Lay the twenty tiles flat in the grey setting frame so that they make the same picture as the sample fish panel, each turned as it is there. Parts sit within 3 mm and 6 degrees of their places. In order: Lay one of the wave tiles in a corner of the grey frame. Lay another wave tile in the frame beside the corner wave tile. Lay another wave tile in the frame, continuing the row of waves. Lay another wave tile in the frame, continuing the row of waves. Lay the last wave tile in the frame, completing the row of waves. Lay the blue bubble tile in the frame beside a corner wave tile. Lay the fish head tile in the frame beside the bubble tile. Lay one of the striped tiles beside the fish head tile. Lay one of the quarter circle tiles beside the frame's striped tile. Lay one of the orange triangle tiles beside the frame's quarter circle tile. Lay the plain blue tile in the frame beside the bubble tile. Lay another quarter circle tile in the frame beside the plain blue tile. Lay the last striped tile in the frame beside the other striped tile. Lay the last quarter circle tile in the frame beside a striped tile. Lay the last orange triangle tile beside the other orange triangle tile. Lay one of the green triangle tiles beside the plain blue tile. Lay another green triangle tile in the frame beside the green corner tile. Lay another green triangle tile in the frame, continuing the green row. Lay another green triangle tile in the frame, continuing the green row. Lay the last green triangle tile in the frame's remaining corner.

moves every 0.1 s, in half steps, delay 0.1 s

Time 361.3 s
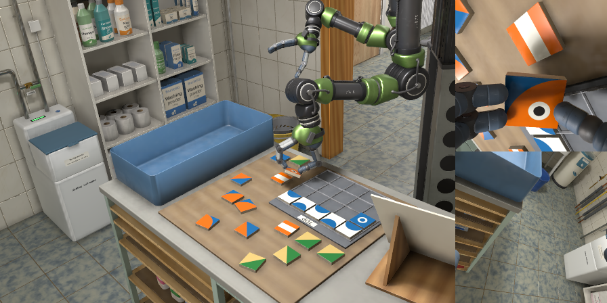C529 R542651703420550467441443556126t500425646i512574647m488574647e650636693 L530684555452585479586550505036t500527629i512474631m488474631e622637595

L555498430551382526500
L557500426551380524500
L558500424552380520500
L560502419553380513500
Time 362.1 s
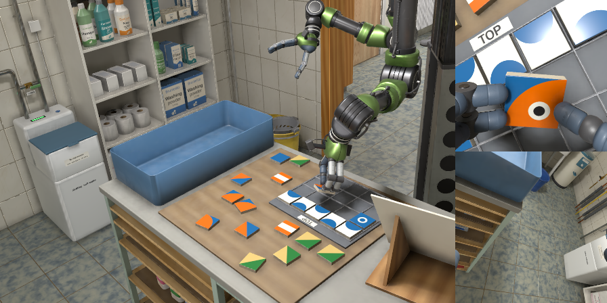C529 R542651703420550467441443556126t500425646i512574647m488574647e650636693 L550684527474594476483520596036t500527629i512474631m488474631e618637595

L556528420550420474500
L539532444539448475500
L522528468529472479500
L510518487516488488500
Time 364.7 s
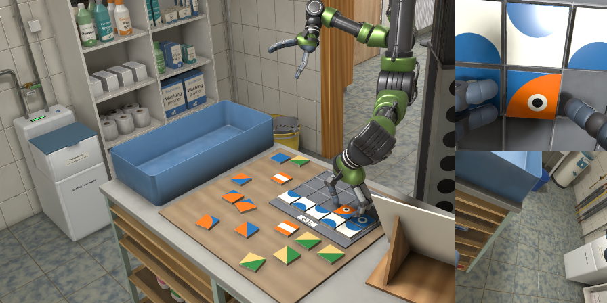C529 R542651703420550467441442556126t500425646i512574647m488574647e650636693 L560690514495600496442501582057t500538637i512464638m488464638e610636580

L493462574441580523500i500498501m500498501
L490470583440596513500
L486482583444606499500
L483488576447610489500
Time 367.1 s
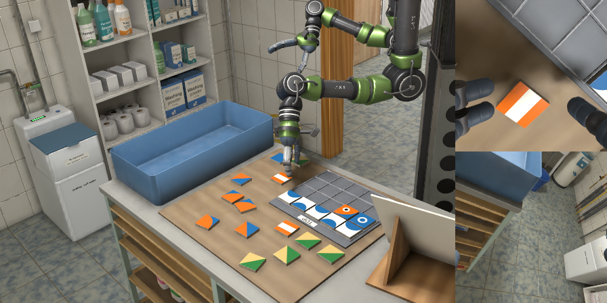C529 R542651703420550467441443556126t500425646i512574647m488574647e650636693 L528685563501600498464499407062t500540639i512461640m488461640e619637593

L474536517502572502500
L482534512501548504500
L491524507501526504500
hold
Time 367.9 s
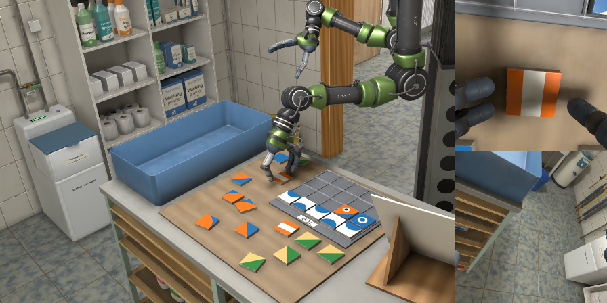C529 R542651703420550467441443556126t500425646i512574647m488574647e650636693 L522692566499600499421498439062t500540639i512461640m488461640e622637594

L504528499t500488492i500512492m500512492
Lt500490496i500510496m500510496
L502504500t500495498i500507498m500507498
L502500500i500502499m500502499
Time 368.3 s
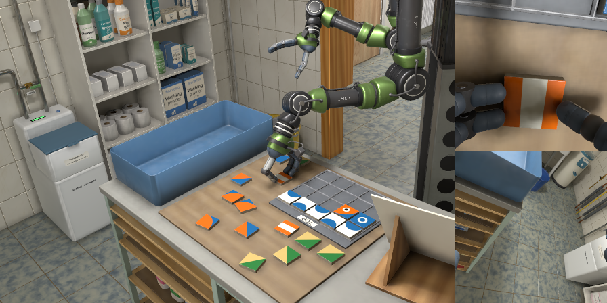C529 R542651703420550467441443556126t500425646i512574647m488574647e650636693 L522696566498600499421498438039t500529630i512472631m488472631e622637594

L502498500t500497498i500502499m500502499
L502492500t500496498i500502499
L502482500t500494498i500504499m500504499
L504474499500498500500i500505498m500505498
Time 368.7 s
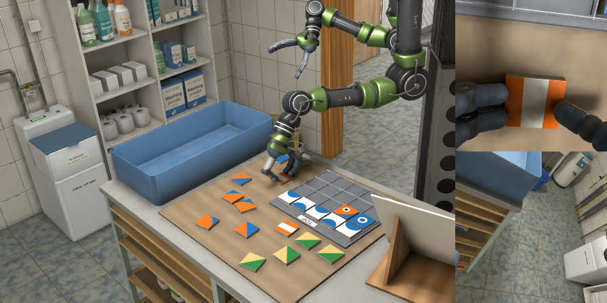C529 R542651703420550467441443556126t500425646i512574647m488574647e650636693 L522696566498600499421498438036t500527629i512474631m488474631e622637594

L512464485500484500500t500493497
L524460471500468500500i500506498m500506498
L541460445500440500500t500492497
L556468422500416498500
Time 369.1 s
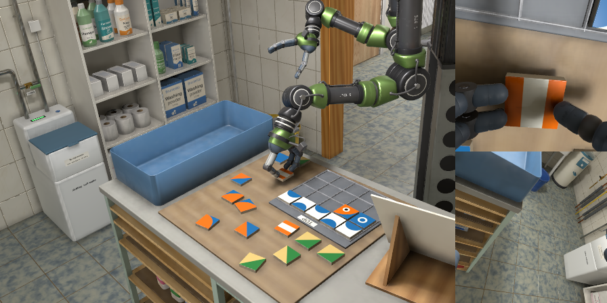C529 R542651703420550467441443556126t500425646i512574647m488574647e650636693 L524690564498600499426498432036t500527630i512474631m488474631e623637594

L570476402500394498500
L578484393500382500500
L580494387498376500500
L580504387498378498500
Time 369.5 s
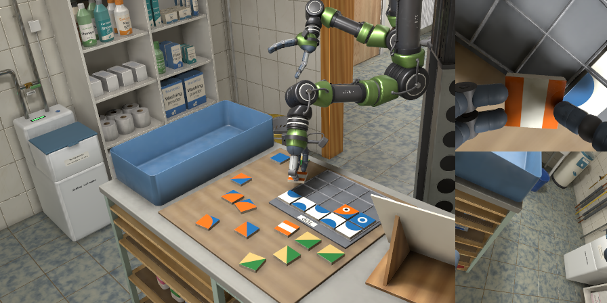C529 R542651703420550467441443556126t500425646i512574647m488574647e650636693 L535686549499600500474499403036t500527630i512474631m488474631e621637595

L575514396498388498500
L565520411498402498500
L548524433498428498500
L534526454498450498500
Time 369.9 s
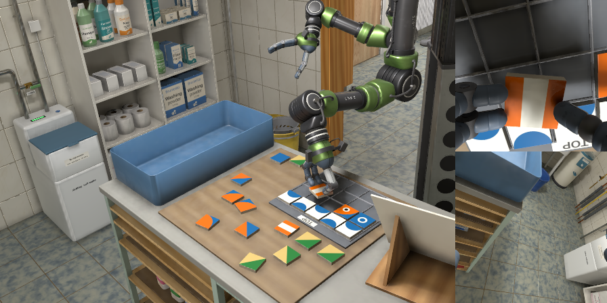C529 R542651703420550467441443556126t500425646i512574647m488574647e650636693 L547688531500600499541499409036t500527630i512474631m488474631e614637592

L519518476498474498500
hold
hold
L502498500
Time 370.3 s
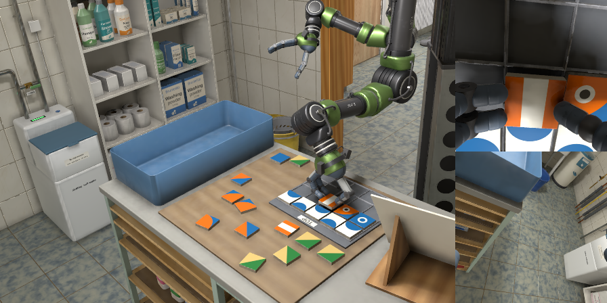C529 R542651703420550467441443556126t500425646i512574647m488574647e650636693 L552691525501600499561498420036t500527630i512474631m488474631e611637589

hold
L502500500
L502506502
L504512502
L504516502
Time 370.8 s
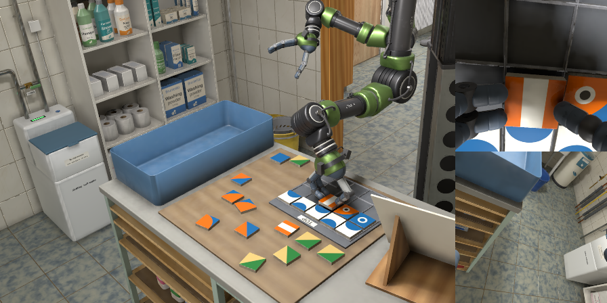C529 R542651703420550467441443556126t500425646i512574647m488574647e650636693 L552692525501600498560498420036t500527630i512474631m488474631e611637589

L504514502
L502510502
hold
hold
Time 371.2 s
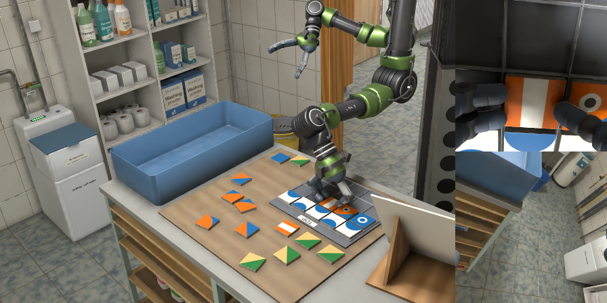C529 R542651703420550467441443556126t500425646i512574647m488574647e650636693 L552694525501600498560498420036t500527630i512474631m488474631e611637590

L502498500t500494497i500505498m500505498
Lt500498499i500502499m500502499
L502494500t500501500i500499500m500499500
L502492500t500502500i500497500m500497500
L502486500t500504500i500496500m500496500
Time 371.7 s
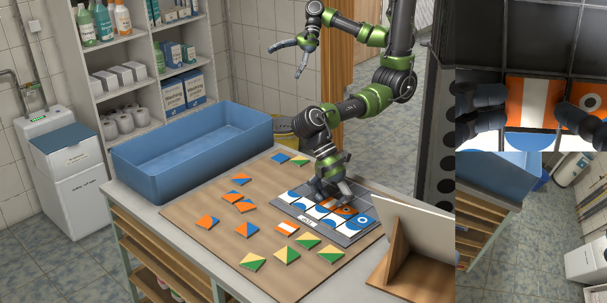C529 R542651703420550467441443556126t500425646i512574647m488574647e650636693 L552694525501600498560498420036t500527630i512474631m488474631e611637590

L500480502500502500500t500510506i500490506m500490506
L485466506500512500500t500509508i500492508m500492508
L462456513500526500500t500508508i500494507m500494507
L429452523500546500500t500505504i500496504m500496504
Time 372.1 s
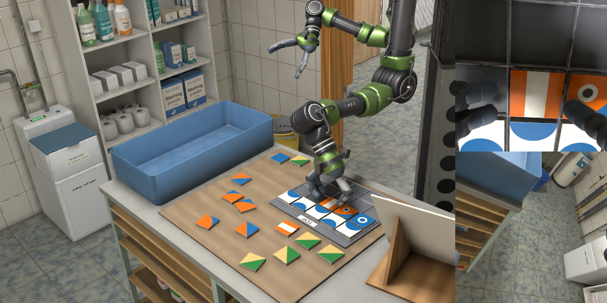C529 R542651703420550467441443556126t500425646i512574647m488574647e650636693 L550690526501600498557498418056t500537636i512464637m488464637e611637590

L399458534500566500500
L376470543502582500500
L361480547502592500500
L357490549502596502500
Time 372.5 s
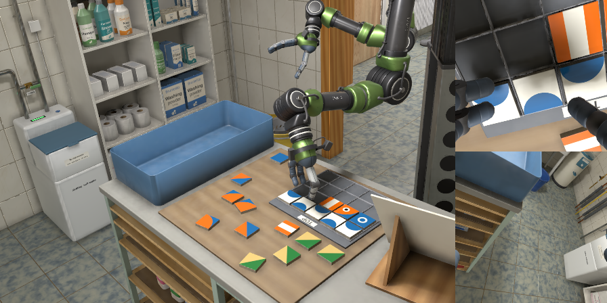C529 R542651703420550467441443556126t500425646i512574647m488574647e650636693 L532683532501600498521498402062t500540639i512461640m488461640e606637588

L353496548500598502500
L355504551500598502500
L355510549500596502500
L370522544501588504500
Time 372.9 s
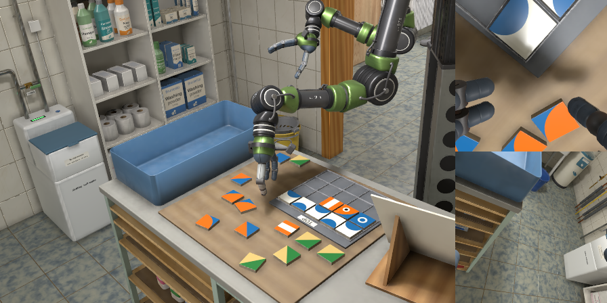C529 R542651703420550467441443556126t500425646i512574647m488574647e650636693 L507683540501600498463499407062t500540639i512461640m488461640e596635586

L386530538501576504500
L418540528501556504500
L443540519502538502500
L473530509502520502500
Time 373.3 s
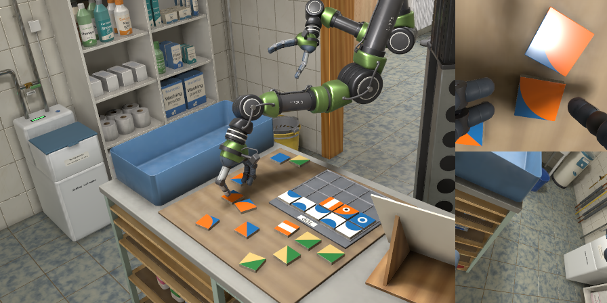C529 R542651703420550467441443556126t500425646i512574647m488574647e650636693 L487689547500600499428499431062t500540639i512461640m488461640e585632584

hold
L500504502
L504500500500500502500
hold
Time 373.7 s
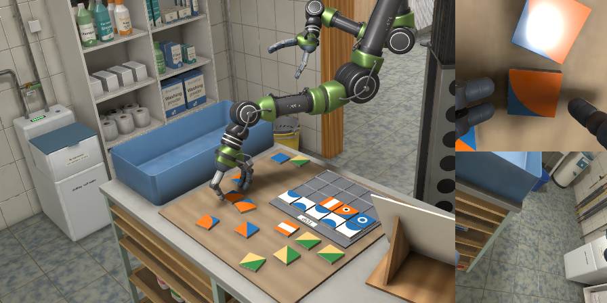C529 R542651703420550467441442556126t500425646i512574647m488574647e651636693 L485692547499600499423499436062t500540639i512461640m488461640e582631583

L502502500t500495494i500504494m500504494
L500516500t500488491i500512491m500512491
L500528498500502500500t500488492i500512492m500512492
L502526498t500490496i500510496m500510496
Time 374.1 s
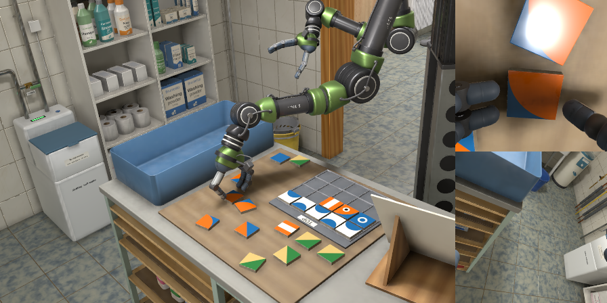C529 R542651703420550467441443556126t500425646i512574647m488574647e651636693 L485694547499600499423498436046t500532632i512469633m488469633e582631583

Lt500493499i500507499m500507499
Lt500495500i500501500m500501500
Lt500498499i500502499m500502499
L504500500t500496497i500504498m500504498
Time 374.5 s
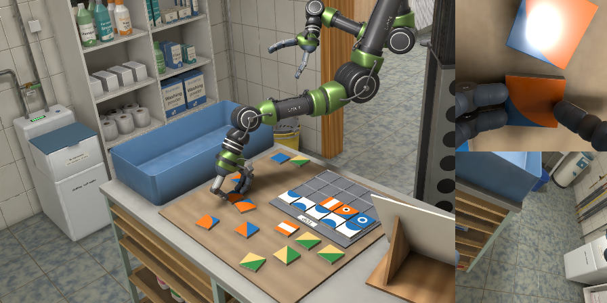C529 R542651703420550467441443556126t500425646i512574647m488574647e651635693 L485695547498600499423498436036t500526630i512474632m488474632e582630583

L504494500t500495497
L504484500t500493497i500505498m500505498
L504472500500498500500i500506498m500506498
L518462498500488500500
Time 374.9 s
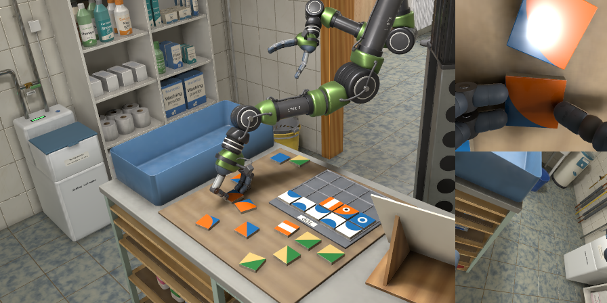C529 R542651703420550467441443556126t500425646i512574647m488574647e650636693 L485694547499600499423498436036t500527629i512474631m488474631e582631583

L537456494500474500500t500492497i500507498m500507498
L566458488500452500500
L591464483500434500500
L614474478500416500500
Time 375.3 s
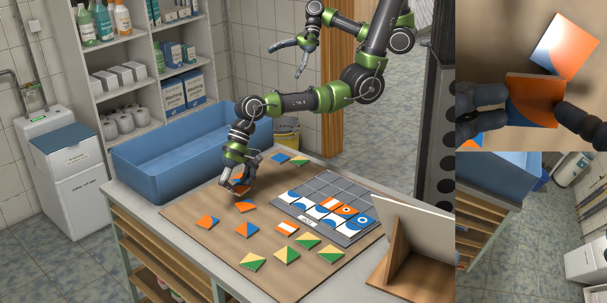C529 R542651703420550467441443556126t500425646i512574647m488574647e651636693 L492688546499600499436498423036t500527630i512474631m488474631e586632584

L626482475500408500500
L632490474498402498500
L632496476498402498500
L632502476500400498500
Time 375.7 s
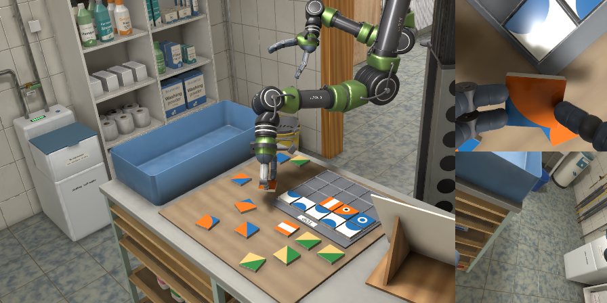C529 R542651703420550467441443556126t500425646i512574647m488574647e651636693 L513685542499600499485498401036t500527630i512474631m488474631e597635587

L630508476500402498500
L620516476500412498500
L605524481500424496500
L578528485500442498500
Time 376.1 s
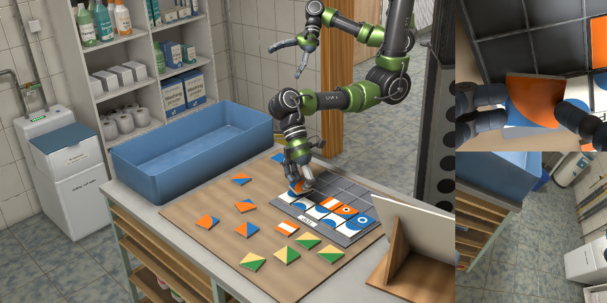C529 R542651703420550467441443556126t500425646i512574647m488574647e650636693 L535686537499600498540499408036t500527630i512474631m488474631e606637589

L554530490500460498500
L529520495
L514510498500492498500
hold
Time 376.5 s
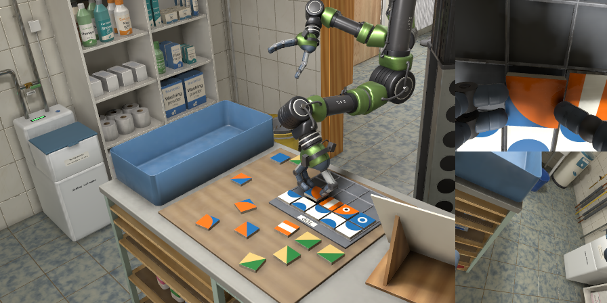C529 R542651703420550467441443556126t500425646i512574647m488574647e650636693 L543691536500600499560499420036t500527630i512474631m488474631e609637590

hold
hold
L502506502
L502512502
L502518502500498500500
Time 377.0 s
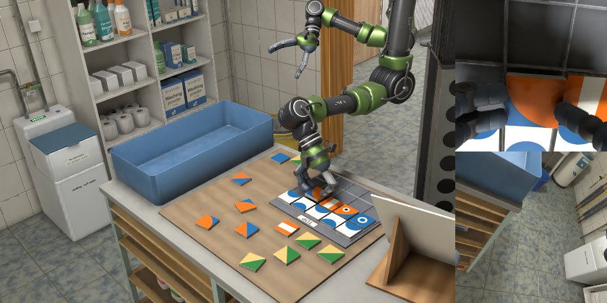C529 R542651703420550467441443556126t500425646i512574647m488574647e650636693 L544691535501600499560498420036t500527630i512474631m488474631e609637589

L502516502i500506498m500506498
hold
hold
hold
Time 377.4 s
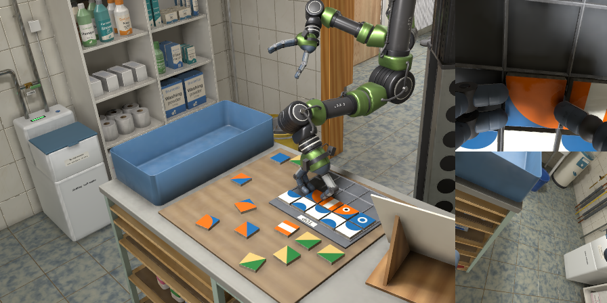C529 R542651703420550467441443556126t500425646i512574647m488574647e650636693 L544694536501600499561498421036t500527630i512474631m488474631e609637589

L502500500t500496499i500503499m500503499
L502498500t500501500i500501500m500501500
L502494500t500502500i500498500m500498500
L502492500t500503500i500497500m500497500
L502486500t500506500i500494500m500493500
L500480502500502500500t500511509i500489508m500489508
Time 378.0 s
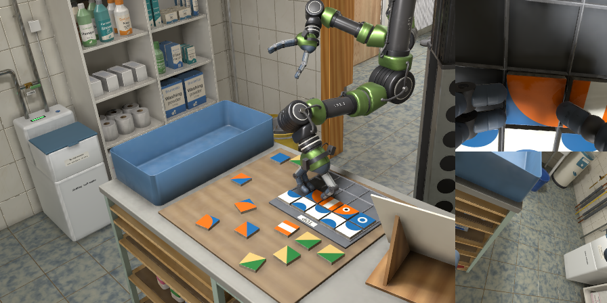C529 R542651703420550467441443556126t500425646i512574647m488574647e650636693 L543694536501600499561498421040t500529630i512472631m488472631e609637589

L489466511500512500500
L471456521500526500500m500494506
L445454538500548500500i500497503m500498503
L423458553500566500500t500501501i500499501
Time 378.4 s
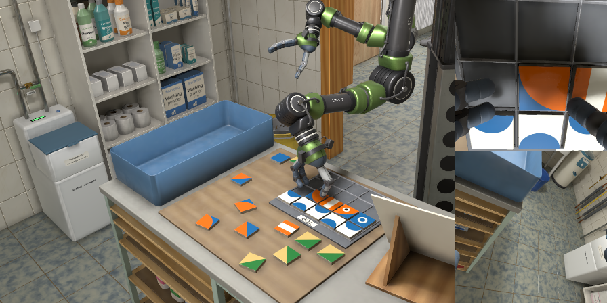C529 R542651703420550467441443556126t500425646i512574647m488574647e650636693 L540688538501600499553498415061t500540638i512462639m488462639e609637590

L403470567500582500500
L394480574500590502500
L390490577500594502500
L388496577502596502500
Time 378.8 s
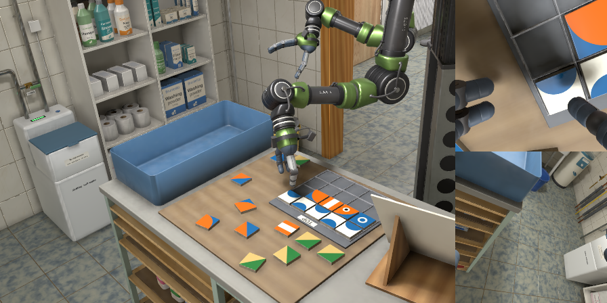C529 R542651703420550467441443556126t500425646i512574647m488574647e650636693 L524683549501600498507498400062t500540639i512461640m488461640e605637590

L386502577502598502500
L388510577502596502500
L399522570502588502500
L412532560502574502500
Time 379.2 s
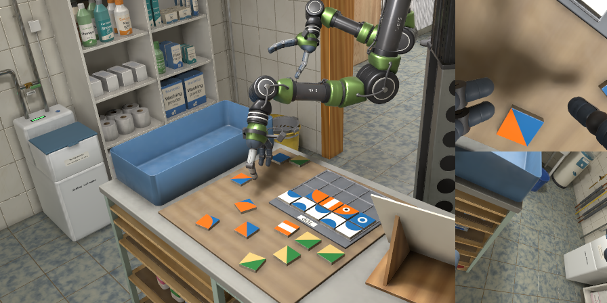C529 R542651703420550467441443556126t500425646i512574647m488574647e650636693 L504684563500600498451498413062t500540639i512461640m488461640e599636590

L436542545502556502500
L458542529502538502500
L480532516502520502500
hold
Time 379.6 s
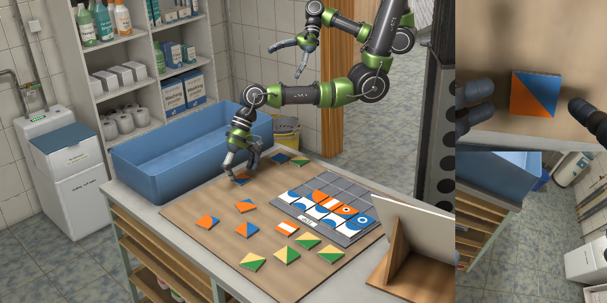C529 R542651703420550467441443556126t500425646i512574647m488574647e650636693 L492691570500600499426499433062t500540639i512461640m488461640e592634591

hold
L502500500500500502500
hold
hold
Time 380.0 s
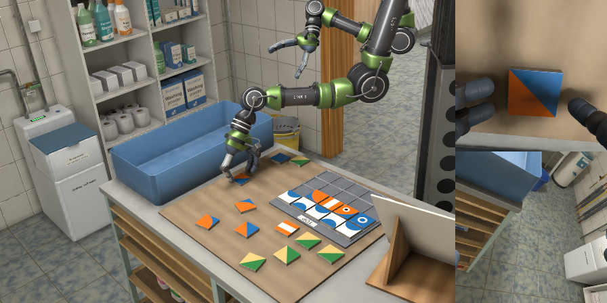C529 R542651703420550467441443556126t500425646i512574647m488574647e651636693 L492692571499600499425498434062t500540639i512461640m488461640e592634591

L502514498t500496494i500504494m500504494
L502528498500498500500t500488491i500512491m500511491
L502528498t500488492i500512492m500511492
Lt500489495i500511496m500510495
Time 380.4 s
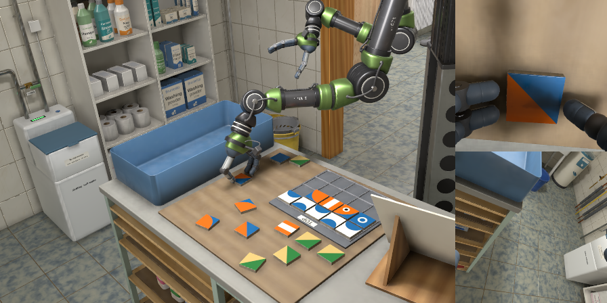C529 R542651703420550467441443556126t500425646i512574647m488574647e650636693 L492695571499600499425498434047t500533633i512469633m488469634e592634591

Lt500492498m500508498
Lt500497499i500502499m500502499
L504498500t500497498i500502498m500502498
L502492500m500503498
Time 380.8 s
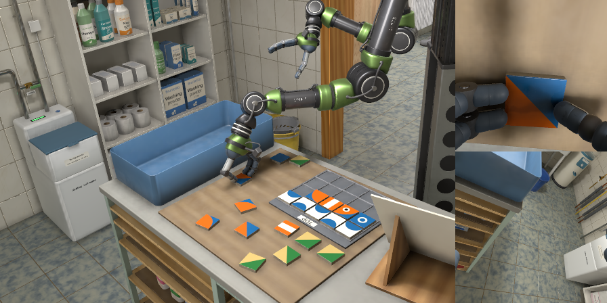C529 R542651703420550467441443556126t500425646i512574647m488574647e650636693 L492696571499600499425498434036t500527630i512474631m488474631e592634590

L502482500t500494498i500504499m500505499
L504472499t500494498i500505499m500505499
L517464492t500493498
L534460482500502500500t500492497i500506498m500506498
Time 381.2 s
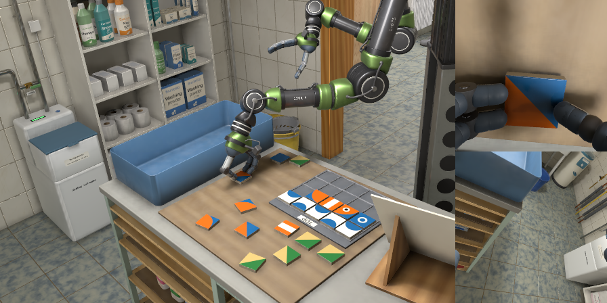C529 R542651703420550467441443556126t500425646i512574647m488574647e650636693 L492693570499600499425498434036t500527629i512474631m488474631e592634591

L562460467
L586466454500504500500
L608476443500506500500
L619486436500506500500
